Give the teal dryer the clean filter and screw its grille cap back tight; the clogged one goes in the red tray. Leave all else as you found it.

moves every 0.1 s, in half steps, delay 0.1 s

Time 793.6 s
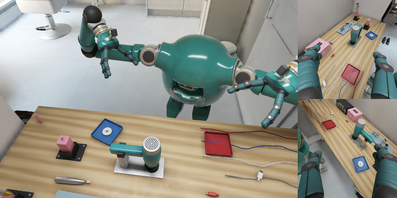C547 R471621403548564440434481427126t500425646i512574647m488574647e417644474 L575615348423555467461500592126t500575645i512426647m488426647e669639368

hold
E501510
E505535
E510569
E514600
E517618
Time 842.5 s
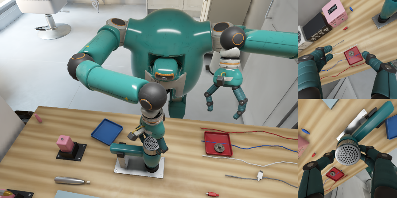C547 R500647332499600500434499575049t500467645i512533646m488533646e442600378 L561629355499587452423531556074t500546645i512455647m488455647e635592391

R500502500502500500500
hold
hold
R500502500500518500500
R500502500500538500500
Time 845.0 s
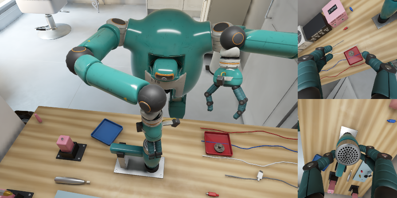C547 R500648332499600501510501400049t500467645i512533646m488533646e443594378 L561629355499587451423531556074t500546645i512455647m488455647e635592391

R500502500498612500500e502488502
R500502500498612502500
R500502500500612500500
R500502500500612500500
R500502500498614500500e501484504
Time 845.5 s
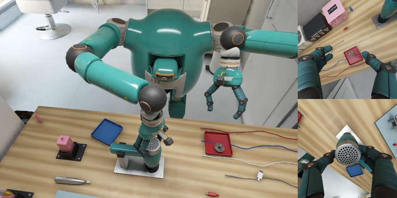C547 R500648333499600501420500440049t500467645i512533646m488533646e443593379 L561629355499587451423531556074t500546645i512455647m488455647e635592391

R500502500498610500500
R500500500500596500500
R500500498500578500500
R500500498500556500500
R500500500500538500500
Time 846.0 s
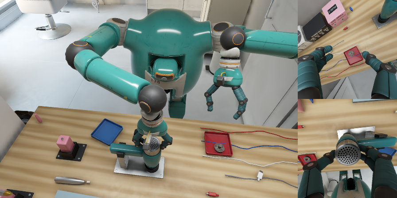C547 R500648332499600501402498522049t500467645i512533646m488533646e444590379 L561629355499587452423531556074t500546645i512455647m488455647e635592391

R500500500500522500500
hold
hold
R500500500500498500500t500525493i500479495m500481496
Rt500509498i500493499m500493499
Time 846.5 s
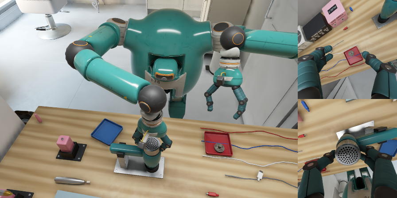C547 R500648332499600501406498535049t500467645i512533646m488533646e444590379 L561629355499587451423531556074t500546645i512455647m488455647e635592391

Rt500499500i500501500m500501500
R500502500500498500500t500498500i500502500m500502500
Rt500497500i500503500m500503500
R500502500500496500500t500497500i500504500m500504500
R500500500500482500500t500493500i500507500m500507500
R500500500500464500500t500494500i500505500m500505500
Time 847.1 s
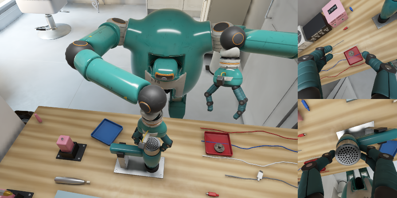C547 R500648332499600501405498531058t500462645i512537646m488537647e443590379 L561629355499587452423531556074t500546645i512455647m488455647e635592391

R500500500500442500500t500496500e500500500
R500500500502426500500
R500500500502412500500
R500502500502402500500
R500502500500396500500e498508498
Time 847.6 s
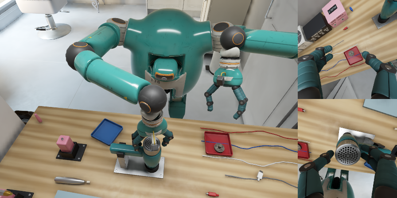C547 R500648332499600502403499477067t500457645i512541646m488541646e444591379 L561629355499587451423531556074t500546645i512455647m488455647e635592391

R500500500500394498500
R500498500502396500500
R500500500502396500500
R500502500502396500500e500504500
R500500500502396500500
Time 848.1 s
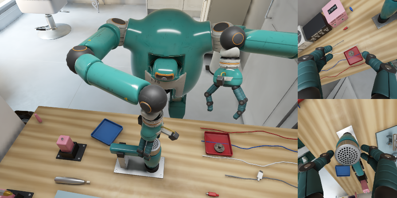C547 R500648332498600501463501407067t500457645i512541646m488541646e443594378 L561629355499587451423531556074t500546645i512455647m488455647e635592391

R500498500500394498500
R500502500502394498500
R498502500502396500500
R500500500500396500500e502502498
R502498500500396500500
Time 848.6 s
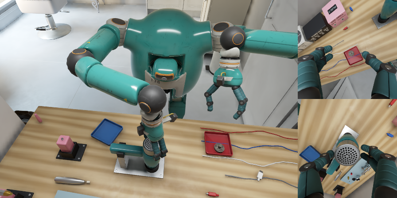C547 R500648332499600502556502417067t500457645i512541646m488541646e443596378 L561629355499587452423531556074t500546645i512455647m488455647e635592391

R500498500502396500500
R500502500502396500500
R500502500502394500500e500502500
R500500500502394500500
R500498500502398500500
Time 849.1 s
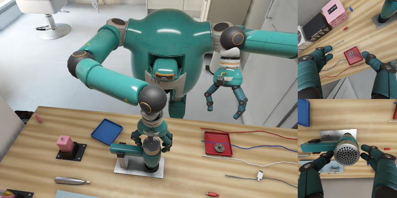C547 R500648332498600501600502498067t500457645i512541646m488541646e443598378 L561629355499587452423531557074t500546645i512455647m488455647e635592391

R500502500500410500500
R500502500500424498500
R500500500502444500500
R500498500500462500500
R500500500500480500500
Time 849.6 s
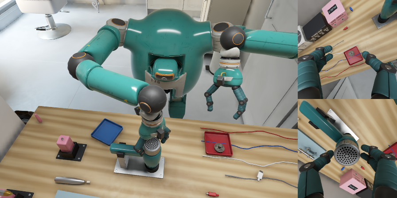C547 R500648332498600502571500570067t500457645i512541646m488541646e443599378 L561629355499587452423531556074t500546645i512455647m488455647e635592391

R500500500500492500500
R500500500
R500500500
Rt500505500i500496500m500496500
R500500500500502500500t500512500i500488500m500488500
Rt500508500i500494500m500494500
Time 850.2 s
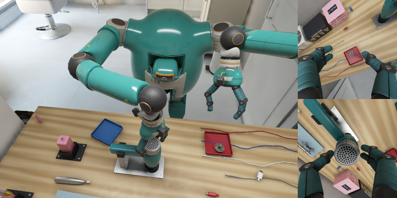C547 R500648332498600501567500574066t500458645i512541646m488541647e443599378 L561629355499587452423531556074t500546645i512455647m488455647e635592391

Rt500500501i500498500m500498500
R500500500500502500500t500504500i500497500m500497500
Rt500517497i500487498m500487498e500492502
R500500500500504500500t500529491i500478495m500478495
R500500500500518500500t500533488i500474493m500475493
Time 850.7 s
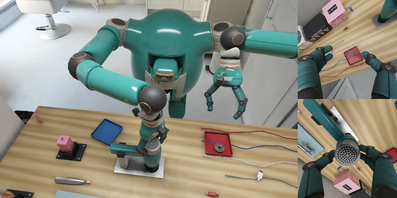C547 R500648332498600501568500573051t500465646i512534647m488533647e443598378 L561629355499587451423531556074t500546645i512455647m488455647e635592391

R500500500500536500500
R502500502500556500500t500533488i500473492m500473492
R502500502498574500500
R500500500498590500500e498492500
R500500500498600500500
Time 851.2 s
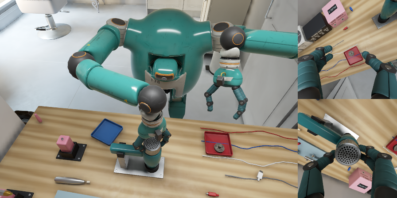C547 R500648332499600501594501534049t500466645i512533646m488533646e443598378 L561629355499587452423531557074t500546645i512455647m488455647e635592391

R500500500500606502500
R500500500500606502500
R500500500498606500500e500490502
R500500500498606500500
R500500500498606502500
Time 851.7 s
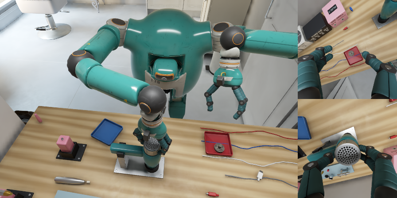C547 R500648332499600501587502450049t500466645i512533646m488533646e443597378 L561629355499587451423531556074t500546645i512455647m488455647e635592391

R502500500500606502500
R502500500500606500500e502488502
R500500500498606500500
R500500500498606502500
R502500502500606502500
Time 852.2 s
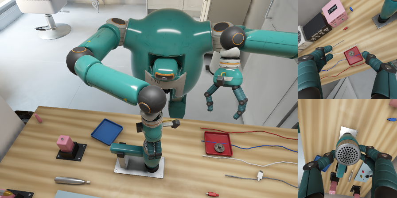C547 R500648332499600501507501400049t500466645i512533646m488533646e443595379 L561629355499587451423531556074t500546645i512455647m488455647e635592391

R502500500500594500500
R500500500498580500500e498488502
R500500500498566500500
R500500500500552500500
R500500500500540500500
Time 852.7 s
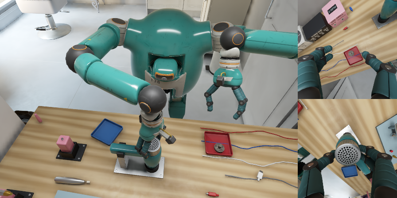C547 R500648333499600501433500426049t500466645i512533646m488533646e443593379 L561629355499587452423530557074t500546645i512455647m488455647e635592391

R500500500500532502500
R500500500500530502500
R500500500500530500500
R500500500498528500500
R500500500498526500500
